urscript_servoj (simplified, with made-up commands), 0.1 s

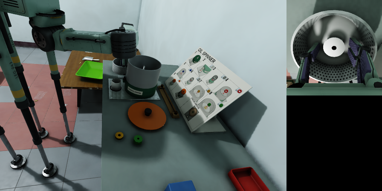R joints 19 101 -91 125 -82 83 78, 513 273 25, 0 1 -100, 46 -89 0, 70. Torso joints 581. Base. Camera 679 -647 505, 1 80 -59, 98 12 17
servoj([0.3372, 1.7605, -1.5800, 2.1787, -1.4228, 1.4505, 1.3546])
rq_move(105)
set_torso([0.581])
set_base([0.000, 0.000, 0.0000])

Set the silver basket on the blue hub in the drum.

rq_move(169)
